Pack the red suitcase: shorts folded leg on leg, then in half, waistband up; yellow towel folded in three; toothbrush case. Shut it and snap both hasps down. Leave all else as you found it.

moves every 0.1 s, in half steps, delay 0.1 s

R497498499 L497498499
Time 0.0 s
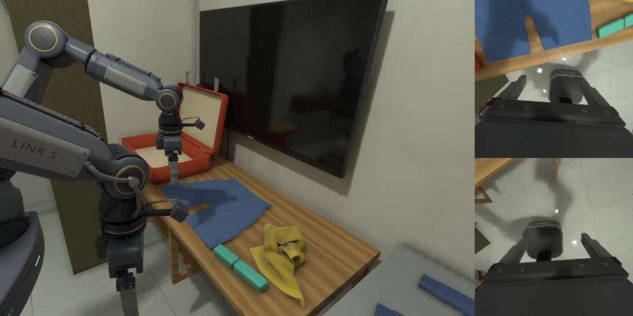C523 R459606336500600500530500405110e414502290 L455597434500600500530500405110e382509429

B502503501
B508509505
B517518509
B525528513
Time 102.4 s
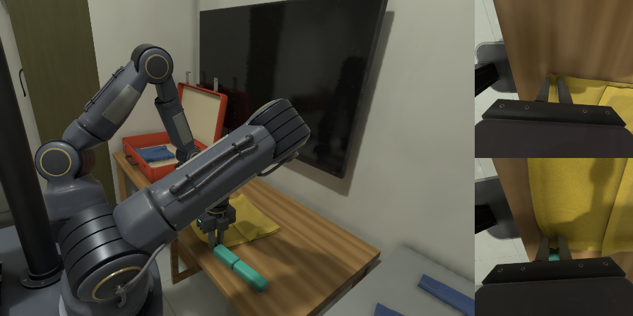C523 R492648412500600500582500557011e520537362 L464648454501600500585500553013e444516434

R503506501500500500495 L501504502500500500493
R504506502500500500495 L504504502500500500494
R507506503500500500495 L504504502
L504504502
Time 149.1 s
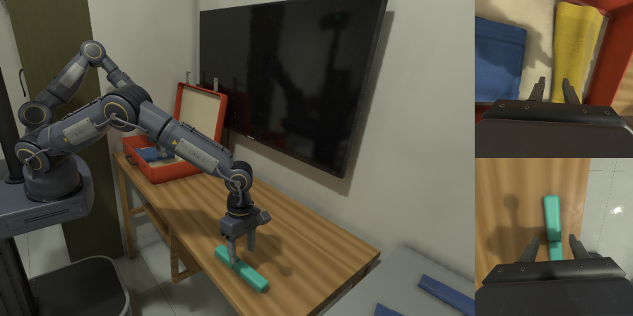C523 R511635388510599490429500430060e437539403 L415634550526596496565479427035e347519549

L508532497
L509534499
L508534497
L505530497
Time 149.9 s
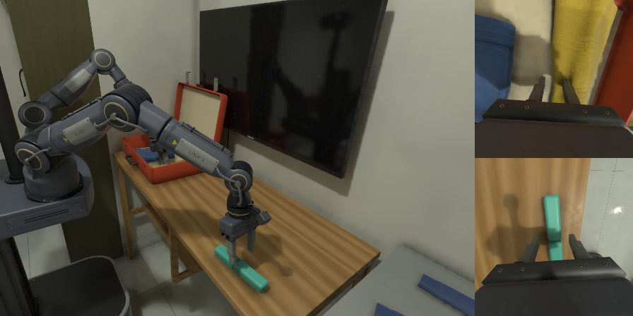C523 R511635388510599490429500430060e437539403 L418645549526596495565479427035e355526550

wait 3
L499498498500500500494
L501498497500500500489
L502498496
L502500496500500500484
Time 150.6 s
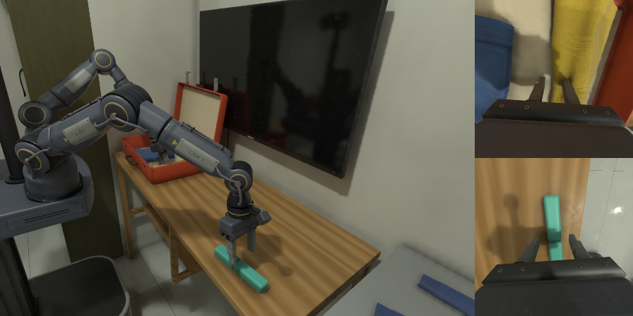C523 R511635388510599490429500430060e437539403 L419645548526596495565479427025e355526549

L502500496
L502498496500500500495
L501498494
L500500496500500500495
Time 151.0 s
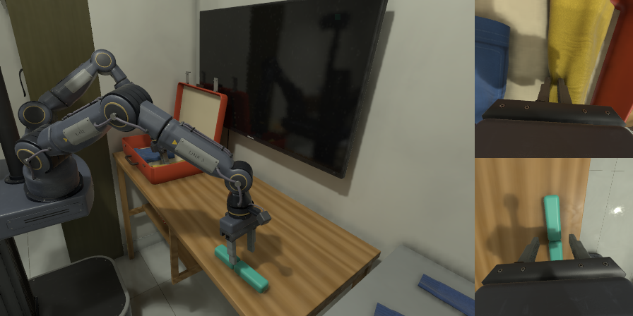C523 R511635388510599490429500430060e437539403 L420645547526597495565479427014e356526549

L501500497
L502498496
hold
L499500498
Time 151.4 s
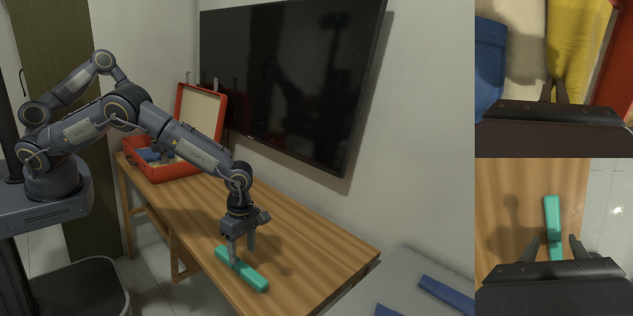C523 R511635388510599490429500430060e437539403 L420644547526597495565479427008e357526548

hold
L497500499500500500495
hold
hold
hold
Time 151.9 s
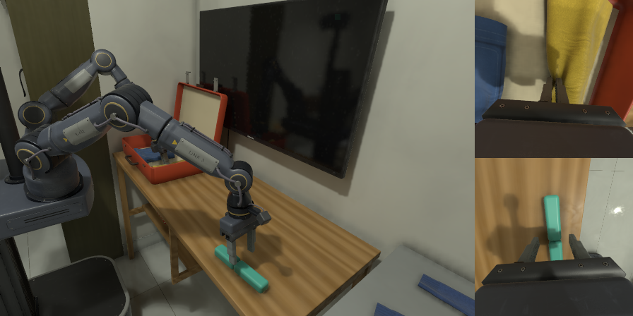C523 R511635388510599490429500430060e437539403 L420644547525597496565480427005e357526548

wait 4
L498500501
L498498501
L498494504
L496490505
L493486507
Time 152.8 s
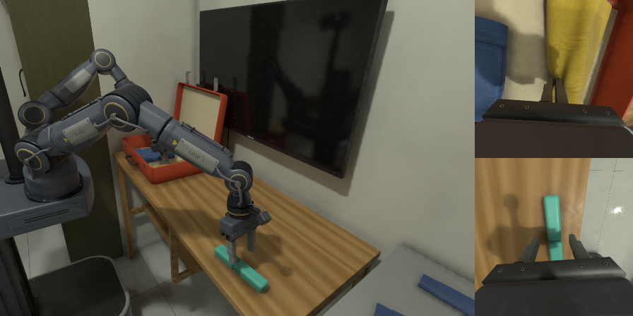C523 R511635388510599490429500430060e437539403 L420643547525597495565479427005e356525548

L489486509
L490490511
L490494511
L489494512
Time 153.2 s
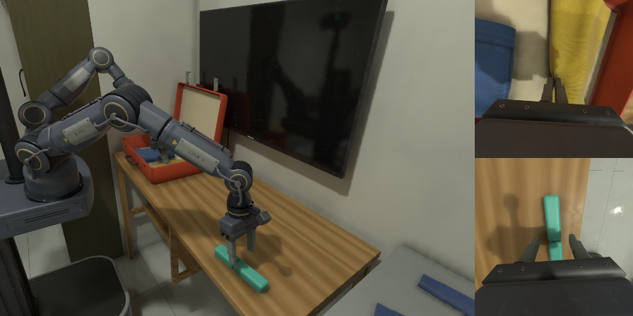C523 R511635388510599490429500430060e437539403 L418641549525597496565479427004e353524549

L487496513
L488496515
L488498515
L486498516
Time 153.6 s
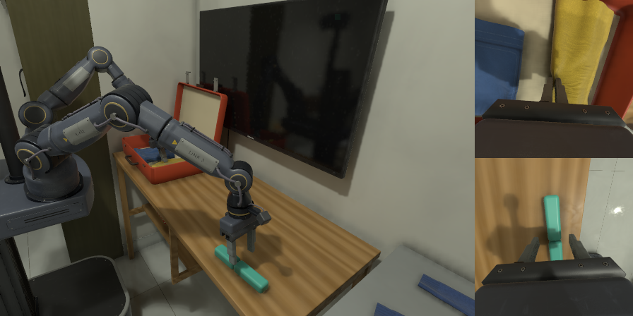C523 R511635388510599490429500430060e437539403 L416641552525597495565479427004e351523551

L485498514
L487498513
L489498512
L491498508
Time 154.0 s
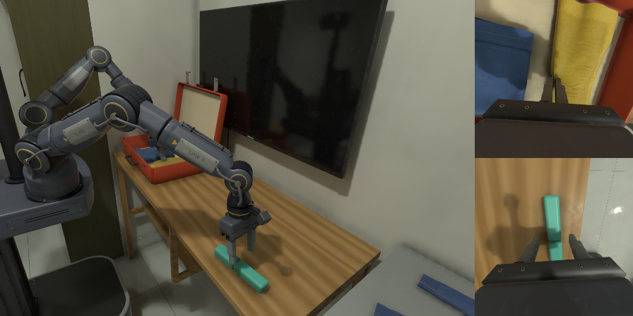C523 R511635388510599490429500430060e437539403 L414641555526597496565479427004e349523553

hold
hold
hold
L497504502
L497508502
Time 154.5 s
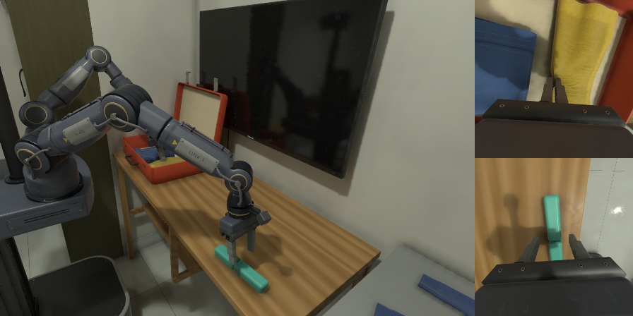C523 R511635388510599490429500430060e437539403 L413641555525597496565479427004e349523553

L495512503
L497512502502500499513
hold
hold
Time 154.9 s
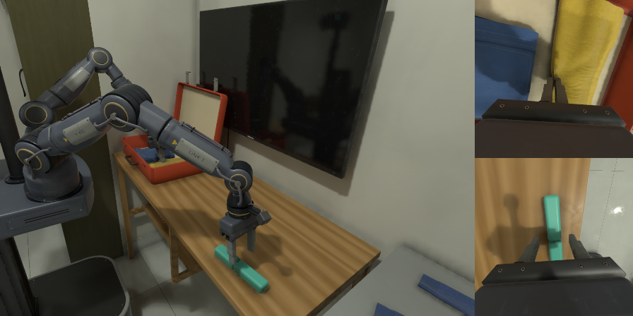C523 R511635388510599490429500430060e437539403 L413643556526597496565480427004e350524553

L498500501
hold
hold
L497498499499500498504
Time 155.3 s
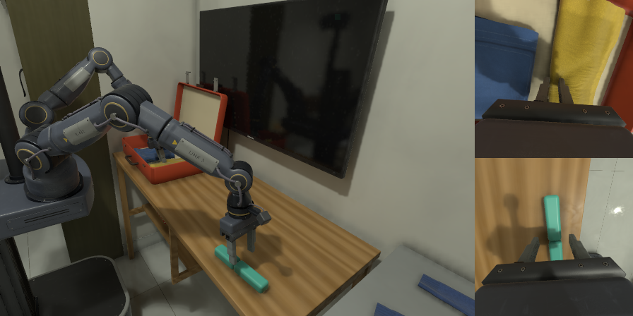C523 R511635388510599490429500430060e437539403 L413643556526597496565480427017e350524554

L497496499
L498494501
L498494501
hold
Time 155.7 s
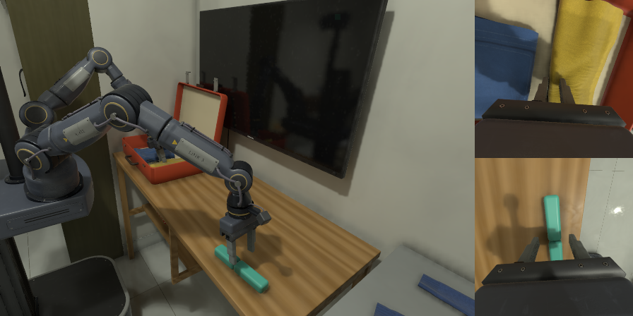C523 R511635388510599490429500430060e437539403 L413643556526596496565479427021e349524554

hold
hold
L497494499
L497486499500500500503
L496476498
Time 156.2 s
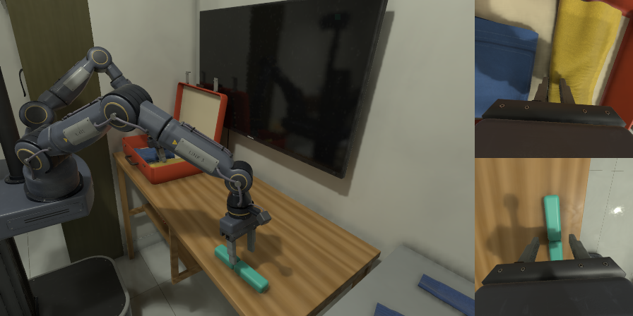C523 R511635388510599490429500430060e437539403 L413641556526596496565479427021e349523554

L497470495500502500511e486488500
L498470489502502503500e493484488
L496474483507502507515e504482473
L501478468511504510500e519480455
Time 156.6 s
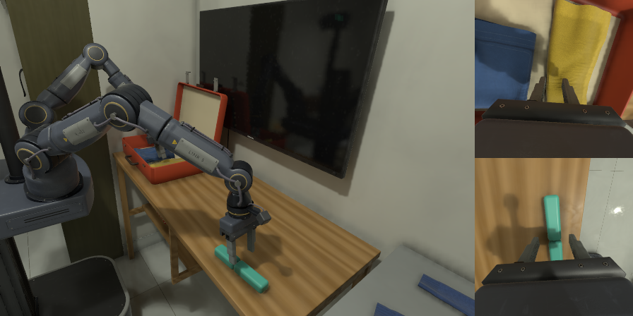C523 R511635388510599490429500430060e437539403 L413636554523597498565483426045e347519550

R497498499 L504484455512504511513
L503492448512504511500
L499498453511504510509
L497502462508504509500
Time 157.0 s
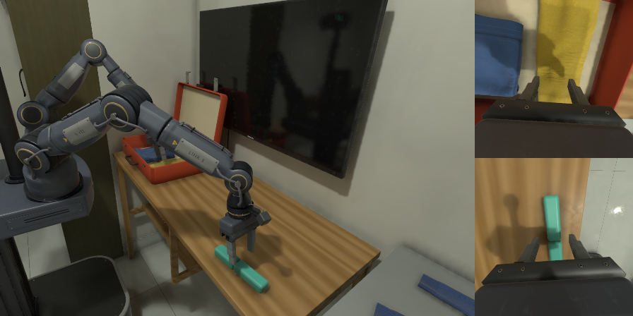C523 R511635388510599490429500430060e437539403 L414633544516599506563494423067e353516538

L495506470505502508503
L494506480503502505500
L497504488502502503500
L497500495
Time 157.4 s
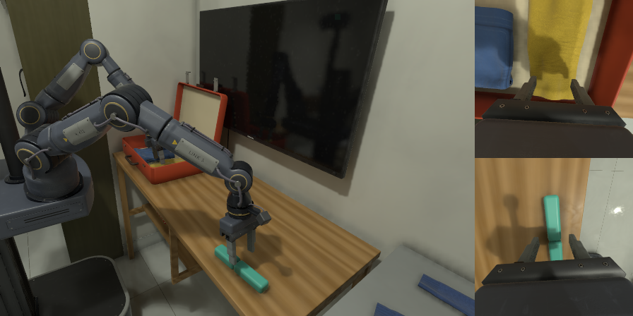C523 R511635388510599490429500430060e437539403 L413635539511599509562500421070e356516533

hold
hold
hold
L498504501
L498512501
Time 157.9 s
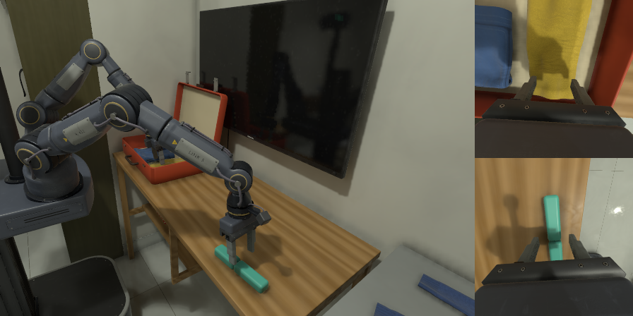C523 R511635388510599490429500430060e437539403 L413635538511599509562500421070e356516533

L498522501
L497528502500500500497
L496532500
L496530500
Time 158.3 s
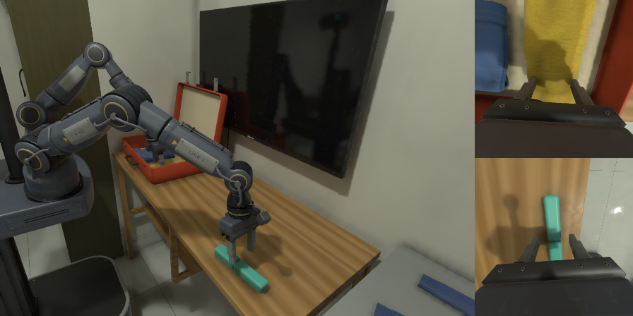C523 R511635388510599490429500430060e437539403 L413641539511599509562500421070e360520533

L496524500500500500495
L498514501
L497508499
hold
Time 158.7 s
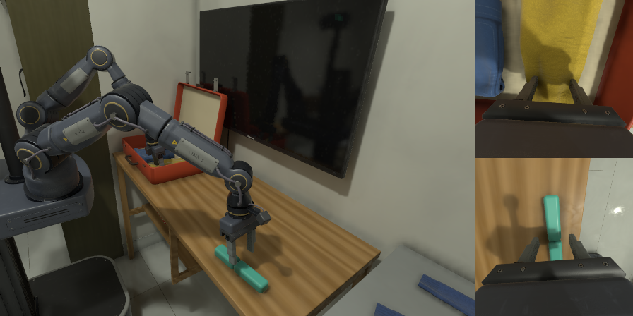C523 R511635388510599490429500430060e437539403 L413644539511599509562500421065e362522533

hold
L497502499500500500506
hold
hold
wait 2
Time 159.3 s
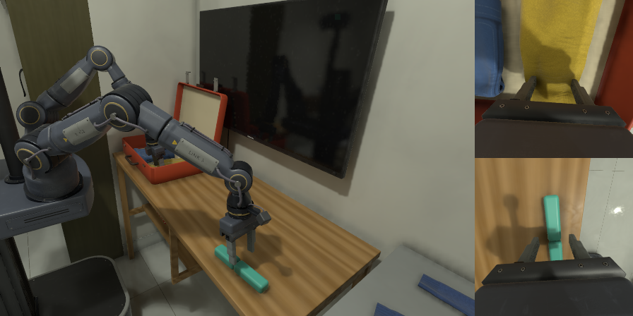C523 R511635388510599490429500430060e437539403 L413644539511599509562500421071e362522533

hold
L497502499499500498505
L497502502
L495502503500498500506
L493502504
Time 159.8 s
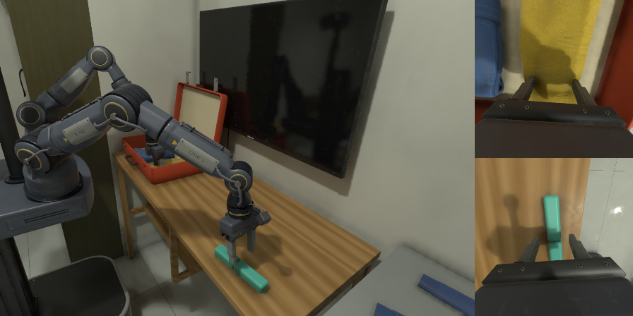C523 R511635388510599490429500430060e437539403 L413644539511599509562500421081e362521533

L493502504500500500505
L492502505
L493500504500500500506
L493500504
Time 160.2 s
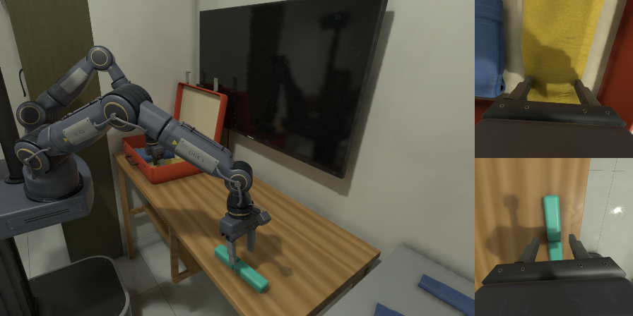C523 R511635388510599490429500430060e437539403 L412644540511599509562500422091e361521533

L493502504
L492502505
hold
L495500503
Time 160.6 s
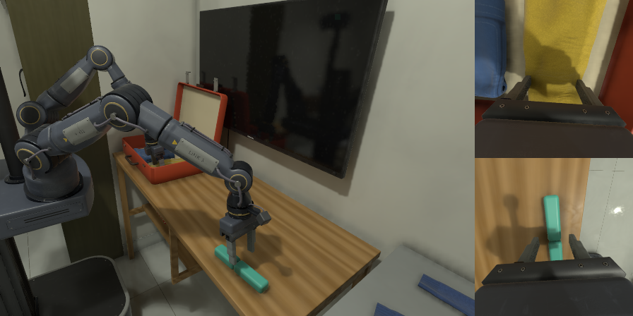C523 R511635388510599490429500430060e437539403 L412645540511599509562500422092e361521534

hold
hold
L497496502
L497490502
L498480501
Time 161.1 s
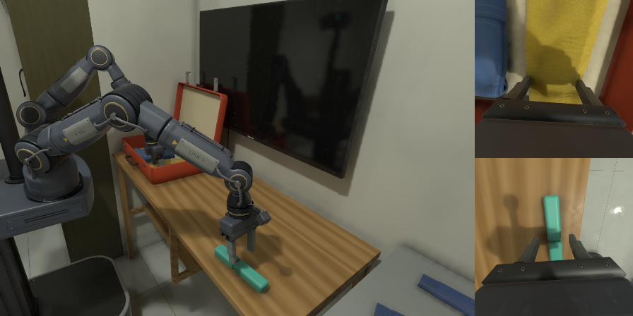C523 R511635388510599490429500430060e437539403 L411644541511599509562500422092e360521534

L500472500500500500492
L502470503499500498500
L504468510498500497480
L506472525496500493500
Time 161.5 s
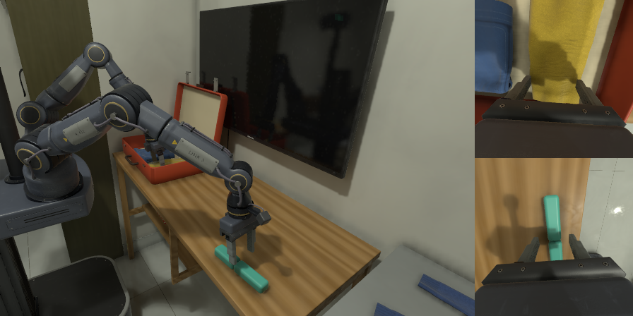C523 R511635388510599490429500430060e437539403 L412639541512599508562499422083e357518535

L506478536493500493483
L506486543492500491500
L503492543492500491490
L503500543492498491500
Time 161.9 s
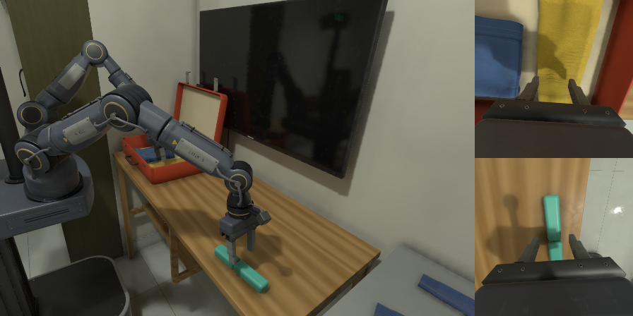C523 R511635388510599490429500430060e437539403 L414635549517598503562492422052e351518544

L500508540493498493494
L497512533496498493500
L496512524496498493500
L496510517
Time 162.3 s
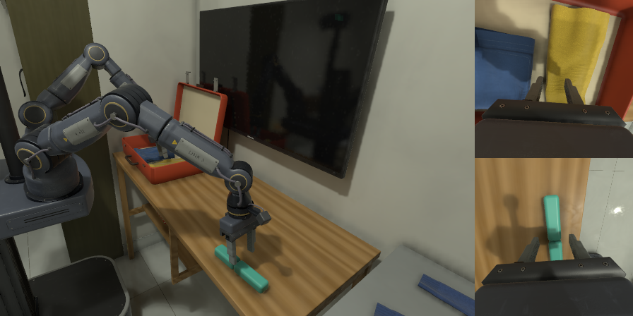C523 R511635388510599490429500430060e437539403 L414636557522597499562485423043e348521552

L498506511498500497500
L498502504499500498500
L497500502500500500497
hold
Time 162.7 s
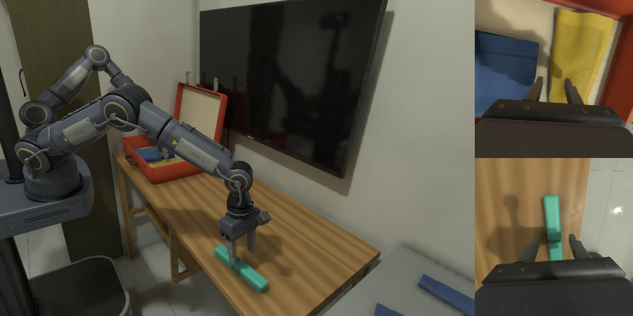C523 R511635388510599490429500430060e437539403 L414638559524597498562483424043e348522553

hold
hold
hold
hold
L502512499
